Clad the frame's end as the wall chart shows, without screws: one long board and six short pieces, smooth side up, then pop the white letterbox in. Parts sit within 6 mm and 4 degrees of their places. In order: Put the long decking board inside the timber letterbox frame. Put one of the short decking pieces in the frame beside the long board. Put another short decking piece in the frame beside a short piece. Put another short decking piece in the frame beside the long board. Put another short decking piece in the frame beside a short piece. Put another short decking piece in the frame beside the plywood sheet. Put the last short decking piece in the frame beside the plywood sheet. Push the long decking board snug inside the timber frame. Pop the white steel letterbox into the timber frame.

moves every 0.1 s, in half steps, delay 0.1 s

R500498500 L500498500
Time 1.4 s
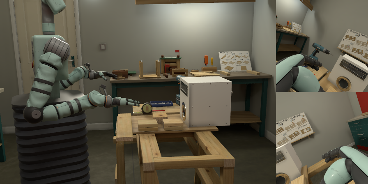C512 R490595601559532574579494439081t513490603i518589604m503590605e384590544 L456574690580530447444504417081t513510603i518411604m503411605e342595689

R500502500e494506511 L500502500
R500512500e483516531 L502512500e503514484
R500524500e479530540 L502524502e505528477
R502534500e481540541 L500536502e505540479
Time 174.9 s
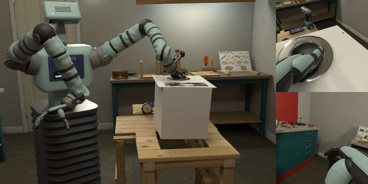C512 R415597508504575434406481473081t513481599i518597599m503598601e405505534 L558572594554579472501466406000t554418565i518453574m504453567e511497645

R494538501e511540496 Le501532515
R494538501500500500500e511542494 Le501532515
R494538501e512542492 Le501534513
R494540501e512544492 Le501536513
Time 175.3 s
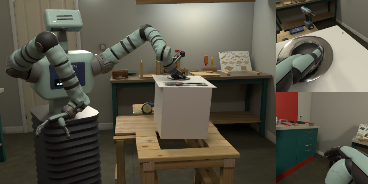C512 R415606508504575434406481473081t513481599i518597599m503598601e407514533 L558572594554579472501466406000t554418565i518453574m504453567e512504649

R494542501e512546492 L489480504e504540511
R493540503e512544492 Le504540509
R493538503e512544492 Le503538507
R494540501e512544490 Le503540503
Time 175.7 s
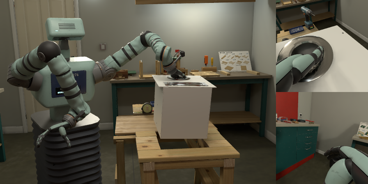C512 R415616508504575434406481473081t513481599i518597599m503598601e409523531 L558572594554579471501466406000t554418565i518453574m504453567e513513652

R494538501e512542490 Le504540501
R494534501e512540492 Le504538501
R496532501e512538492 L491482502e502536498
R496530501e510536492 Le501536496
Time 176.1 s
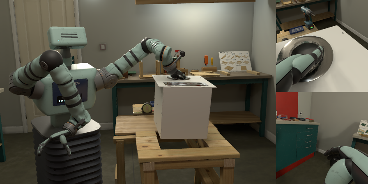C512 R415625508504575434406481473081t513481599i518597599m503598601e411532529 L558572594554579471501466406000t554418565i518453574m504453567e514523654

R493528503e508534492 L489484502e501538494
R493524503e508530493 Le502532492
R494520501e507526495 Le500522492
R494516501e507522495 Le498512491
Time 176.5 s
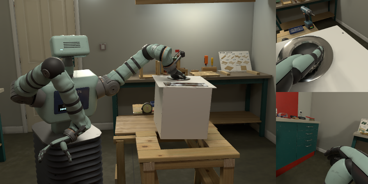C512 R415632508504575434406481473081t513481599i518597599m503598601e413539527 L558572594554579471501466406000t554418565i518453574m504453567e515532654

R493512503e507520497 Le498508491
R495508503e506512499 L489484504
R496506501
hold
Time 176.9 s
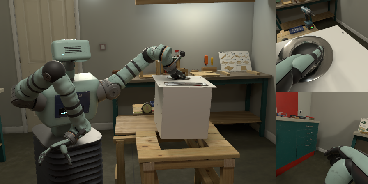C512 R415635508504575434406481473081t513481599i518597599m503598601e414541527 L558572594554579471501466406000t554418565i518453574m504453567e515536654

R494498501 L491482504
hold
hold
hold
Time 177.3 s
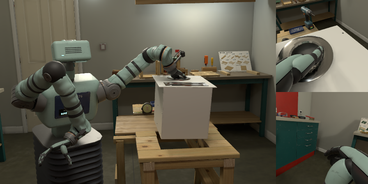C512 R415635508504575434406481473081t513481599i518597599m503598601e414542527 L558572594554579472501466406000t554418565i518453574m504453567e515536654

L488492508496502501500
L486500509492502498500
L485504511491502496500
L483504511491502496500
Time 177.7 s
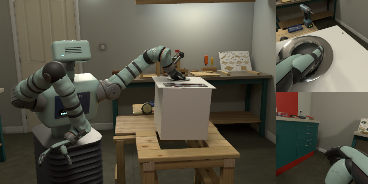C512 R415635508504575434406481473081t513481599i518597599m503598601e414542527 L558574594555578469499463407000t554418565i518453574m504453567e517539656

L484504509493502496500
L484500507494502499500
L486492507496502499500
L489486506
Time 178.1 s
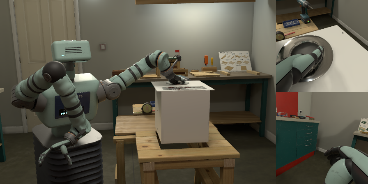C512 R415635508504575434406481473081t513481599i518597599m503598601e414542527 L557578595558573463496458409000t554418565i518452575m504452568e520545661

hold
hold
hold
hold
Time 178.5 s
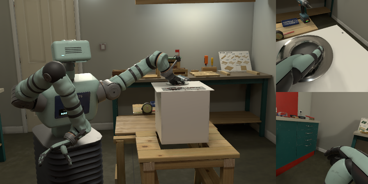C512 R415635508504575434406481473081t513481599i518597599m503598601e414542527 L557579595558572463495457410000t554418565i518452575m504452568e520546661

hold
L486480507
hold
L486480507
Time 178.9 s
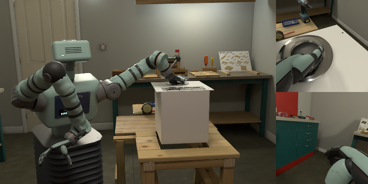C512 R415635508504575434406481473081t513481599i518597599m503598601e414542527 L556578596558572463495457410000t554418565i518452575m504452568e520546661

L489482506
hold
hold
L493492505
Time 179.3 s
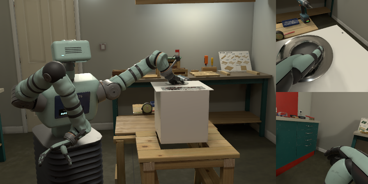C512 R415635508504575434406481473081t513481599i518597599m503598601e414542527 L556578596558573463495457410000t554418565i518452575m504452568e520546661

L495502503
L495504503
L493502505
L490502506
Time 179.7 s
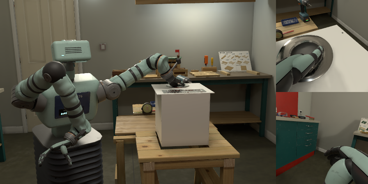C512 R415635508504575434406481473081t513481599i518597599m503598601e414542527 L557582595558573463495458410000t554418565i518452575m504452568e520547661

L489502506
L489504504
L491504504
L490504506
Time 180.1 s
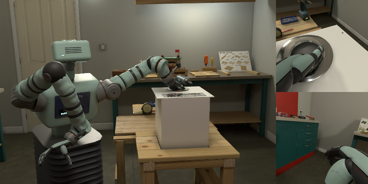C512 R415635508504575434406481473081t513481599i518597599m503598601e414542527 L557587595558573463495458410000t554418565i518452575m504452568e521549662

L489506506
L489506504
L489502504
hold
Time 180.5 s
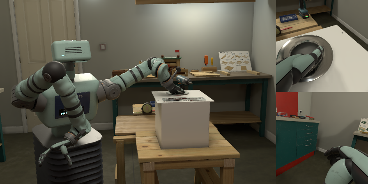C512 R415635508504575434406481473081t513481599i518597599m503598601e414542527 L557592595558573463495457410000t554418565i518452575m504452568e522550662

L490484506
hold
hold
L491502504
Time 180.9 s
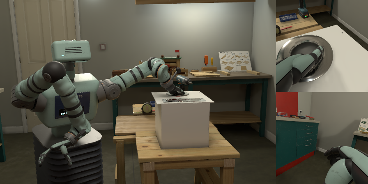C512 R415635508504575434406481473081t513481599i518597599m503598601e414542527 L557593596558572463495457410000t554418565i518452575m504452568e522551662

L489522502
L489536502
L491540504
L490542506498502502500
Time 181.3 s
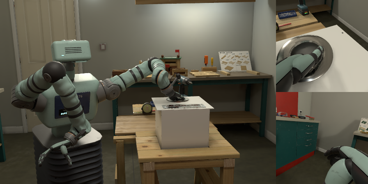C512 R415635508504575434406481473081t513481599i518597599m503598601e414542527 L557602595558573463495458410000t554418565i518452575m504452568e522550661

L489542506
L489542504e499488477
L489542504e499486469
L489542504e501492467
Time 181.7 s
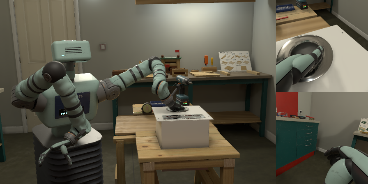C512 R415635508504575434406481473081t513481599i518597599m503598601e414542527 L557615595558572462494457410000t554418565i518452575m504452568e522549658

L489542504e501492466
L491542504e504500462
L490540506e505504460
L490540506e503504458
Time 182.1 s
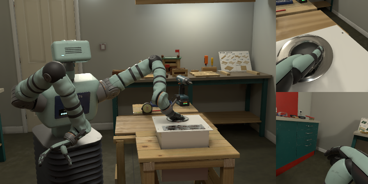C512 R415635508504575434406481473081t513481599i518597599m503598601e414542527 L557629595558572462494457410000t554418565i518452575m504452568e523547650

L489538504e505508460
L489530504e506516464
L490520506e504514472
L490512508e503512478
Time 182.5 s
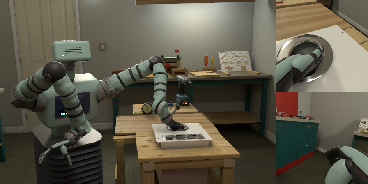C512 R415635508504575434406481473081t513481599i518597599m503598601e414542527 L557641595558572462494457410000t554418565i518452575m504452568e524547641

L490508506e502512480
L490506506e503510488
L491506504e502508490
L491506504e503510488
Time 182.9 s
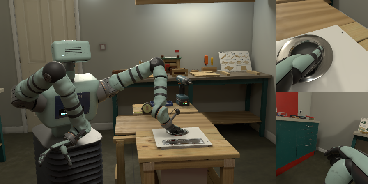C512 R415635508504575434406481473081t513481599i518597599m503598601e414542527 L556646595558572462494457410000t554418565i518452575m504452568e524549636

L491504504e502508490
L491502504499500504500e503508497
hold
hold
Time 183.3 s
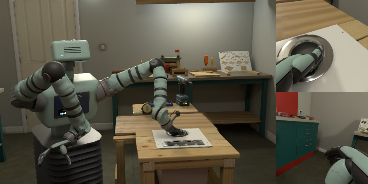C512 R414635508504575434406481473081t513481599i518597599m503598601e414542527 L556648595557573463494458409000t555418564i518453574m504453567e524550634

Lm500501494
L495508503495500497500m500501495
L495506505i500500499m500500503
L496502507i500493507m500491518
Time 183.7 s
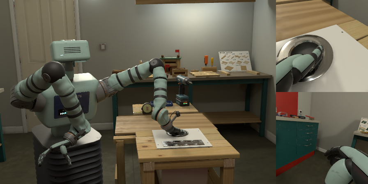C512 R414635508504575434405481473081t513481599i518597599m503598601e414542527 L556648595557574463493460409000t555418563i518453573m504453566e524550633

L495500511i500482514m500478527
L497500516i501481513m500480521
L498500518495498497500t499501502i501486507m500482510
L498498518t499501502i501494502m500484505
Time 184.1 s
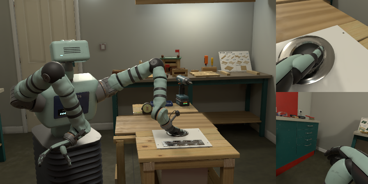C512 R414636508504575434406481473081t513481599i518597599m503598601e414542527 L556648597557573463494458409000t555419566i519436587m504435592e525550635

L497498516t498501502m500487503
L497498516m500496501
Lm500505498
Lm500507498
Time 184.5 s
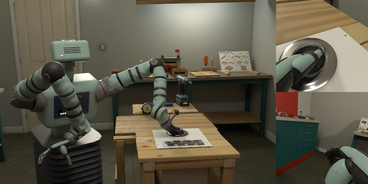C512 R414635508504575434406481473081t513481599i518597599m503598601e414542527 L556648599558572462493457410000t555421568i519433588m504423595e525550638

Lm500505499
hold
L496496507t498499500
L496478507t498498500
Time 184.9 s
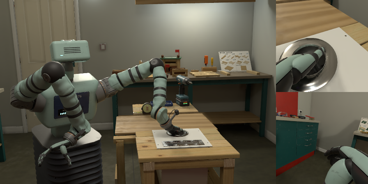C512 R414635508504575434406481473081t513481599i518597599m503598601e414542527 L556647599558572462493457410000t555421568i519433588m504429593e525550638

L497458505500500502500
R498496502 L497444503t500499499
L495436505502498502500e496500548
L492434507
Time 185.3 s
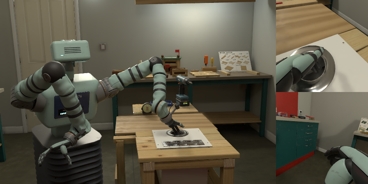C512 R414635508504575434406481473081t513481599i518597599m503598601e414542527 L556638600557572462494457410000t553419567i519433588m504429594e524549646

L488432508502500500500
L479424512502500500500
L470416516
L463416519e503564554
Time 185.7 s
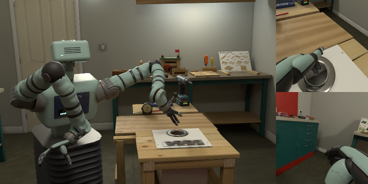C512 R414635508504575434406481473081t513481599i518597599m503598601e414542527 L553623601556573462495458410000t554419567i519433588m504429594e524554661

L463422519
L470438514
L477456509
L489476506
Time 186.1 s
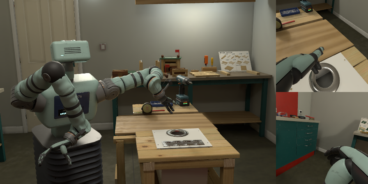C512 R414635508504575434406481473081t513481599i518597599m503598601e414542527 L546608604556573462495458410000t554419567i519433588m504429594e524565670

L495490503
hold
hold
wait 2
L498498502
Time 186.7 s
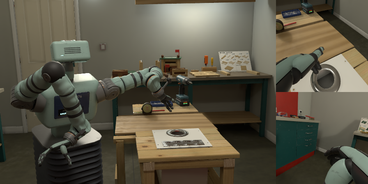C512 R414635508504575434406481473081t513481599i518597599m503598601e414542527 L546607605557574463495458409000t554419567i519433588m504429594e524565670

L500498502
hold
L498496502
hold
